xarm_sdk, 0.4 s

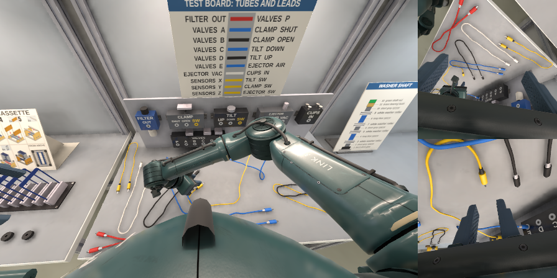R 389 35 83, 35 -45 -82, 79 62 0, 28. L 266 437 283, 19 -33 -92, 88 47 2, 110. Base. Head -3 45. Camera 111 -3 590, 71 -4 -71, -5 -100 0
right.set_servo_cartesian([389.2, 35.4, 82.7, -179.7, 35.2, 128.4])
right.set_gripper_position(215)
left.set_servo_cartesian([266.5, 437.0, 283.3, 178.9, 22.5, 117.4])
left.set_gripper_position(850)
base.move(0.0, 0.0, 0.0)
head.move(-2.9, 45.0)

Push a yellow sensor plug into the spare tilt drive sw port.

right.set_servo_cartesian([395.7, 36.5, 49.4, -180.1, 35.7, 126.9])
left.set_servo_cartesian([266.4, 436.4, 283.4, 178.9, 22.5, 117.4])
base.move(0.1, 0.0, 0.0)
head.move(-3.0, 44.9)
